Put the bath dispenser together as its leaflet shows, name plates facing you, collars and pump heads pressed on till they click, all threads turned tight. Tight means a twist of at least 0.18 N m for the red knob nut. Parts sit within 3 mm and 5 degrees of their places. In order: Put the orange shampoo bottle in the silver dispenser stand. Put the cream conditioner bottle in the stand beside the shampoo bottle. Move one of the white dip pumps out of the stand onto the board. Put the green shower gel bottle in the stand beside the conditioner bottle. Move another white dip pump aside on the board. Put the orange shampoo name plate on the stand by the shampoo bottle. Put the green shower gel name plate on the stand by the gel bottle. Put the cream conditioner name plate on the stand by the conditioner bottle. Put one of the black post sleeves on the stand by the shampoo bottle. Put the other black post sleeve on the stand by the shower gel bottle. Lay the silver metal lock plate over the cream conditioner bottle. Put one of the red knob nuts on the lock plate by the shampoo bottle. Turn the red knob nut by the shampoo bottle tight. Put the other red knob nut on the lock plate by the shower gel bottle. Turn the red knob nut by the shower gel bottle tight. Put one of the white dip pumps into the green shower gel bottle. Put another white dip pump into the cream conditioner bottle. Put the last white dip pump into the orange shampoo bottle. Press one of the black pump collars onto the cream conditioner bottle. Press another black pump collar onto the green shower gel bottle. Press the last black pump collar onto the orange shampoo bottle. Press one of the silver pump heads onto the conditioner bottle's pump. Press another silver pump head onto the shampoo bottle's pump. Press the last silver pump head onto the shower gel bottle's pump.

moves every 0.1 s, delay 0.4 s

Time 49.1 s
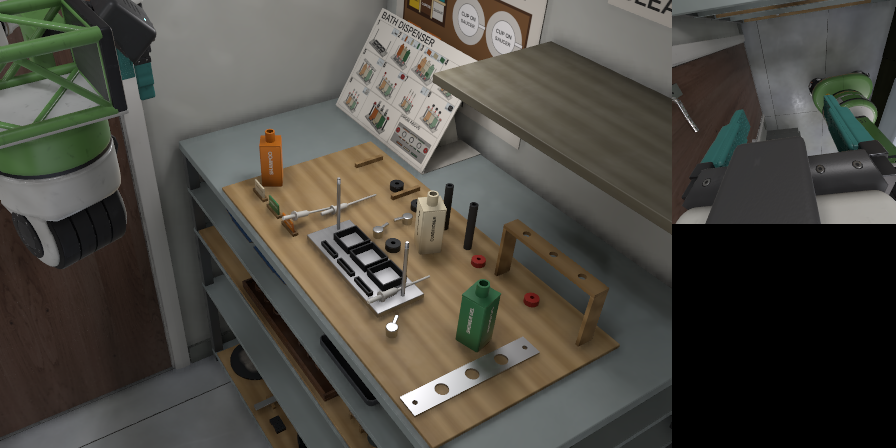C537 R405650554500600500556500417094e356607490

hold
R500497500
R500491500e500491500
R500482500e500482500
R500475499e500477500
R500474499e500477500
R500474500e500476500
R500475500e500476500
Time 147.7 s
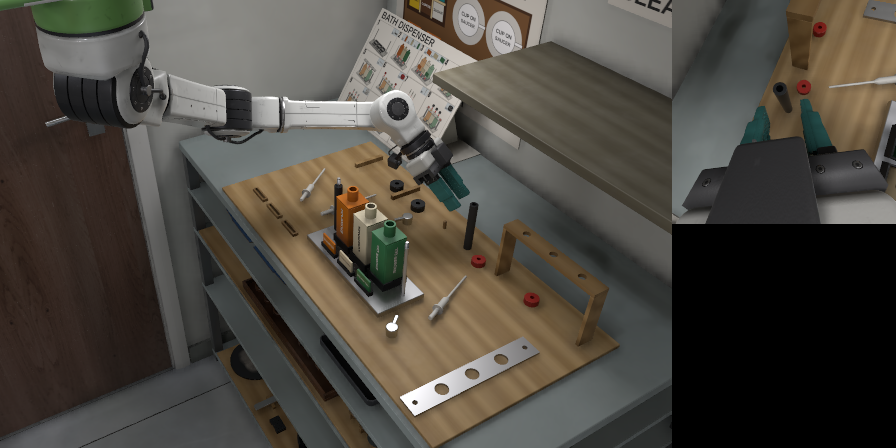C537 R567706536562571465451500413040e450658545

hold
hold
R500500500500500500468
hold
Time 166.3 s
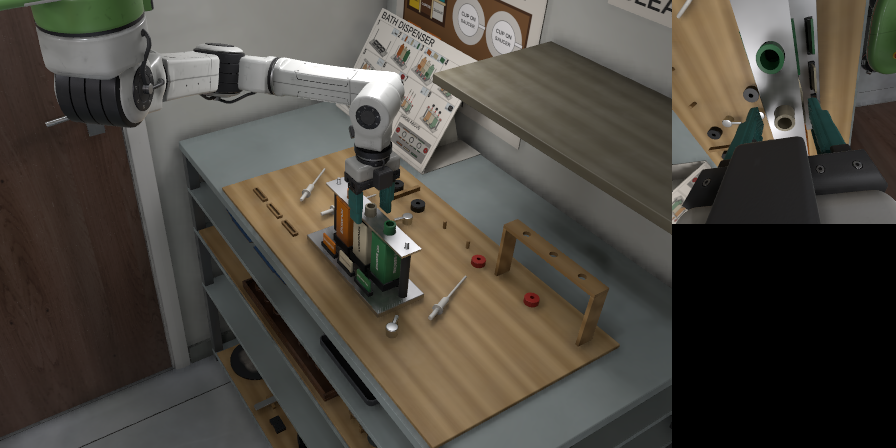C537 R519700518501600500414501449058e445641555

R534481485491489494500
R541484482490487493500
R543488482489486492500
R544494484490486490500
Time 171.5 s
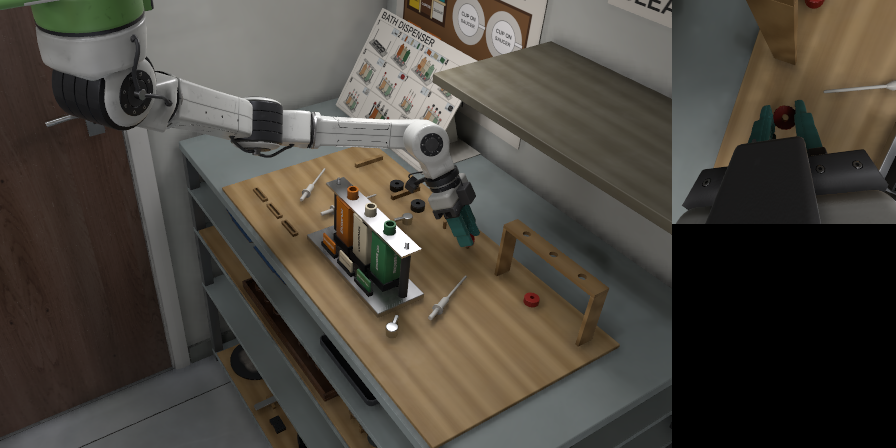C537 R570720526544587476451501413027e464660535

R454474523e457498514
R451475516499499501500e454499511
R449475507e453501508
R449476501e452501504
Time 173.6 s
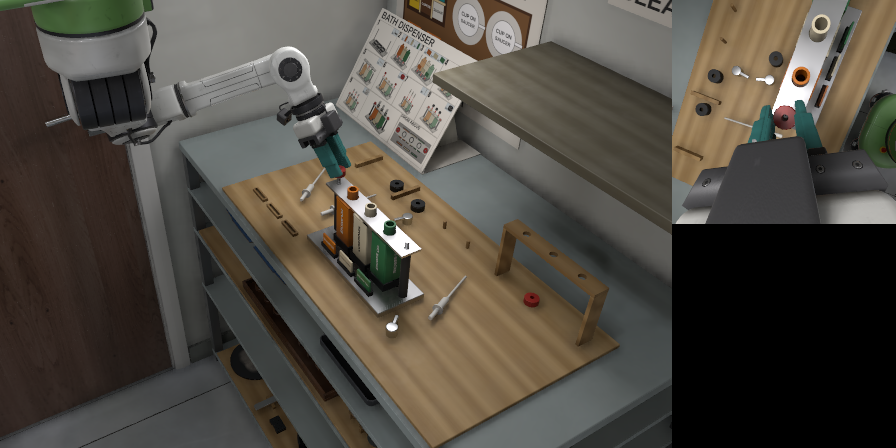C537 R505692544544587476452501413027e400662546

hold
hold
R499500499500500501512
hold
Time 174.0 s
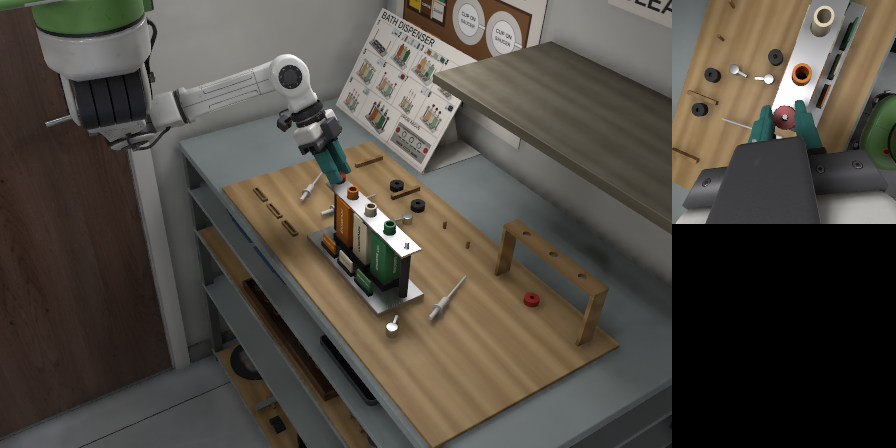C537 R505696544545586476452501412027e399664544

hold
hold
hold
R499499500
hold
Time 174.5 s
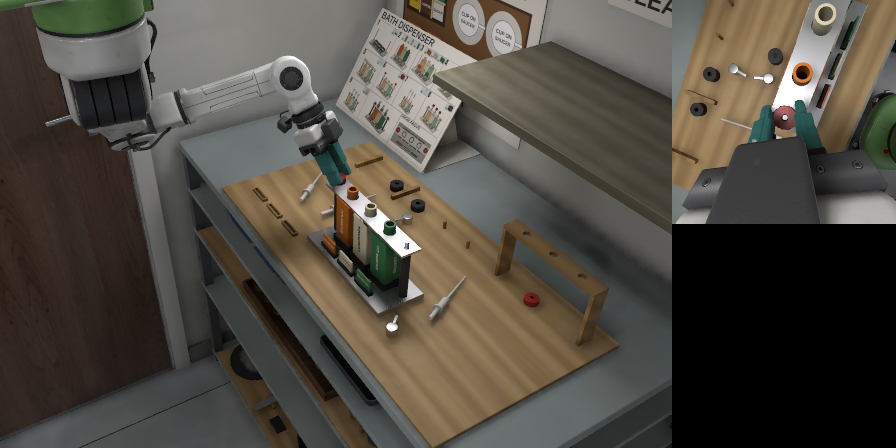C537 R505696544544587476452501412027e400664544

R500500501502497503500
R500501501504493508500
R500501501506491512500
R499501501506491513500
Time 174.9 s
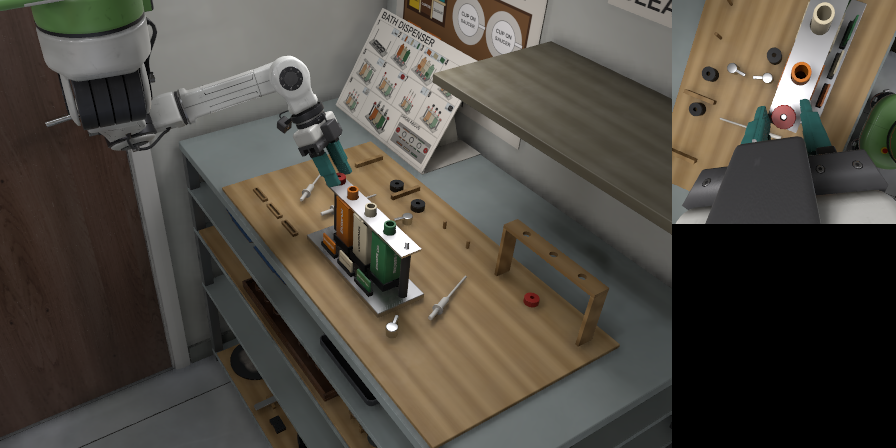C537 R505696543544587476452500412039e400664544

R499501501505491513500
R499501501505490513500
R499500501505490514500
R498500500504490514500e525482512
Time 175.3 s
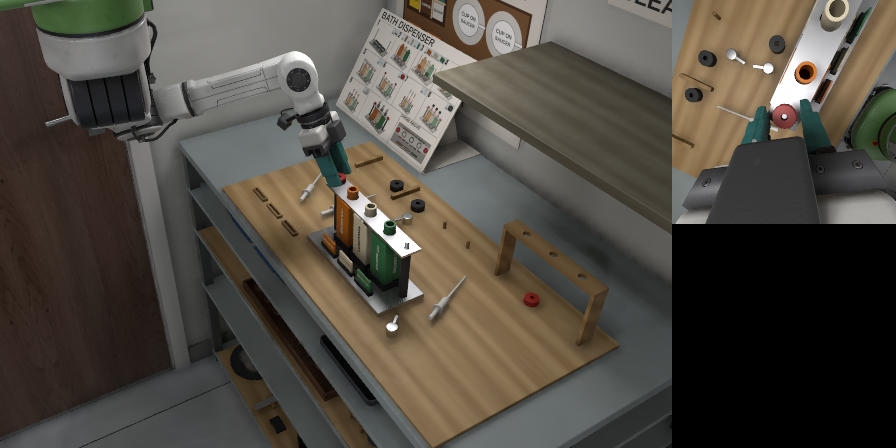C537 R505697544535593486460501408039e403660547

R498501500503491514500
R498501500503491514500
R499500499502493511500
hold
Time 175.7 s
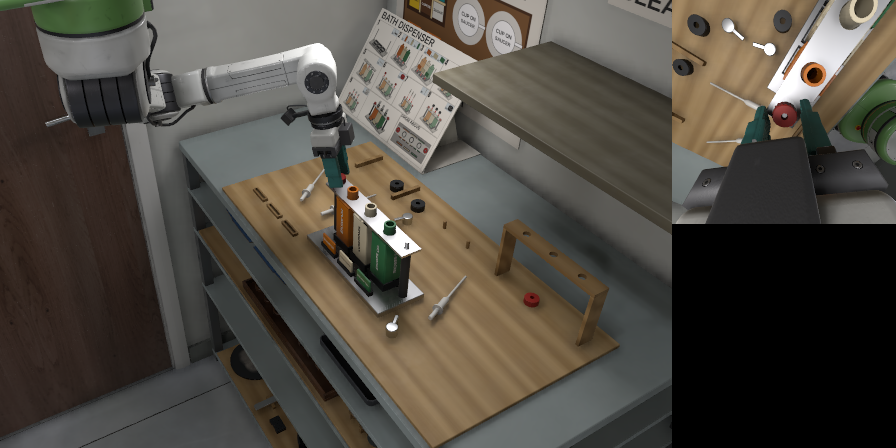C537 R504697544517598496474501404039e412654553

hold
hold
R500500500
hold
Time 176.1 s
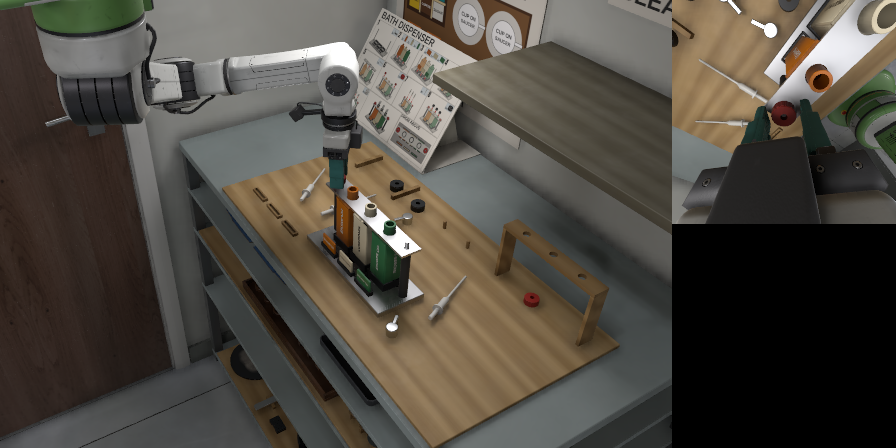C537 R504697544500600500485500401039e422649556

R500501500
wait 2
R500500500500496500496
R500500499500479500500e500503499
R500500499500461500500e500500500
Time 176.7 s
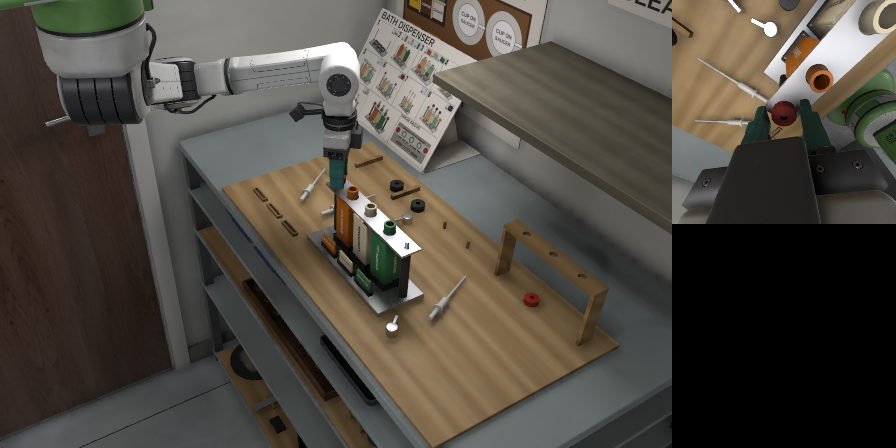C537 R504698544500600500485500401039e422648556

R500499500500451500500e500503499
R500499500500449500500e499499501
R499500500500449500500e500502499
R499499500500449500500e499497501
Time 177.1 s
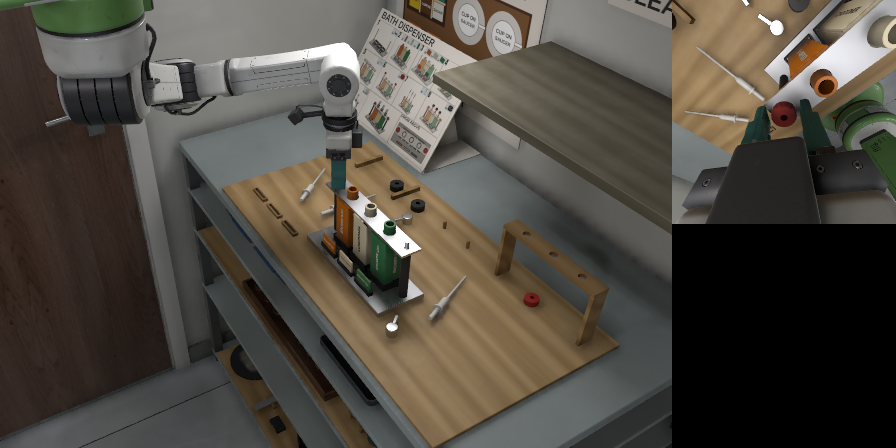C537 R504698544500600500505500400039e422649556

R500500499500449499500e499500500
R500500500500449499500e500499500
R500500500500448500500e500502499
R500499500500448500500e500498501
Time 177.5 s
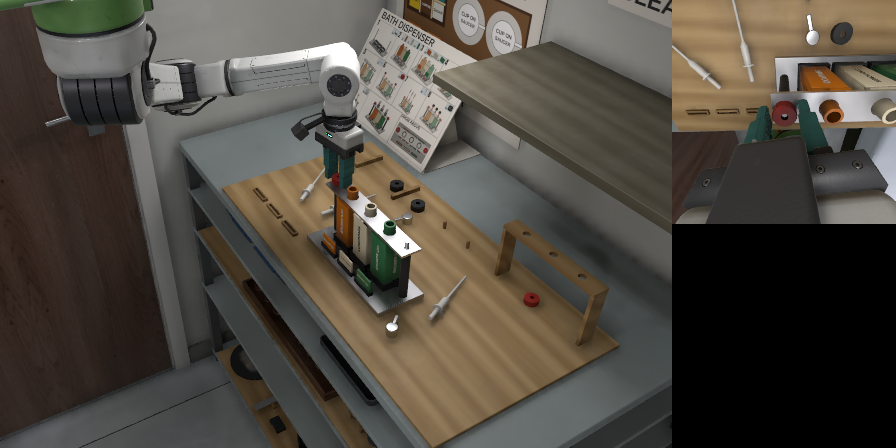C537 R503698544500600500571500429035e422649556

R500500499500449500500e500499501
R500499500500453500500
R500500500500469500500
hold
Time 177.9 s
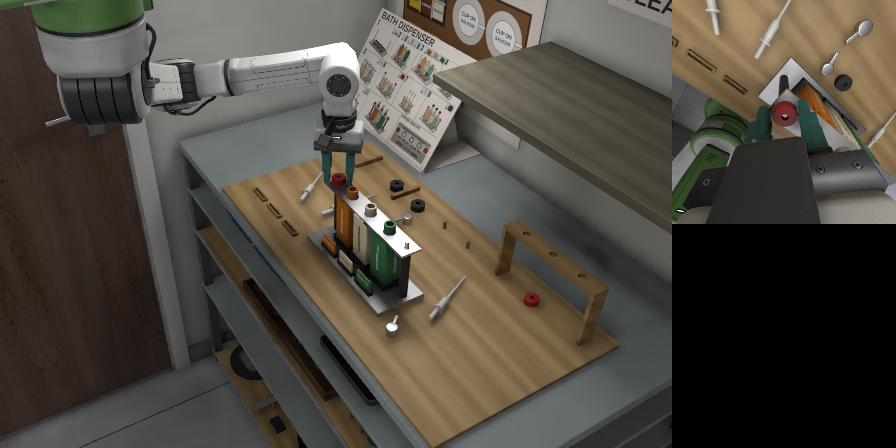C537 R503698544500600500600500497035e422649555

hold
R500499500500500500485
hold
hold
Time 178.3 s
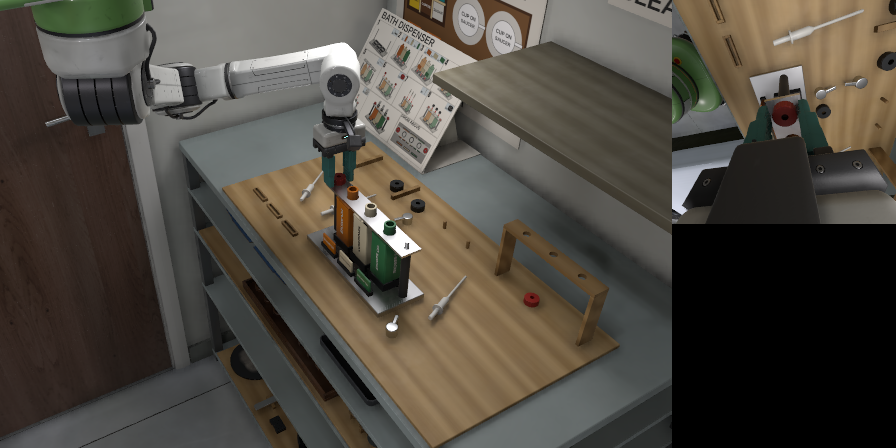C537 R503698544500600500587500550035e423651555

hold
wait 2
R499500499500504500500
R499500499500523500500e498490505
R499500499500544500500
